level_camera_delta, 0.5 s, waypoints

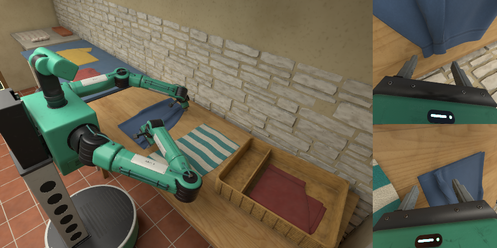R -205 861 930, -38 83 40, -58 -56 59, 76. L 15 859 1310, 10 79 60, -43 -51 74, 76. Base. Camera 915, 2 62 79, 100 -4 0

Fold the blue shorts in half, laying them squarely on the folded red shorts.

R501500498498500498500 L502500498498501498500 B500500500
